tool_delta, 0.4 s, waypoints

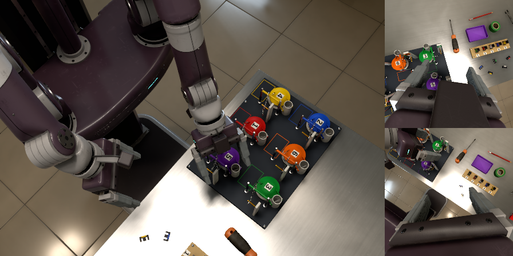R -177 820 242, 43 90 -1, 4 -3 -100, 94. L 24 928 296, 24 81 -53, -91 0 -41, 94. Base. Camera 1121, -6 92 40, 100 6 0

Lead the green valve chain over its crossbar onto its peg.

done
